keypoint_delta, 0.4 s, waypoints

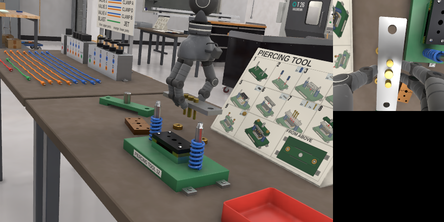R 93 237 1000, 0 100 1, -85 1 -53, 43, tips 0 -32 176, 15 34 178, -15 33 178. Base. Camera 360, 3 27 96, 99 -10 0

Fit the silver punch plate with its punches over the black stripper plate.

R462441348488500490513500506t500535485i500471490m500470490 B500500500
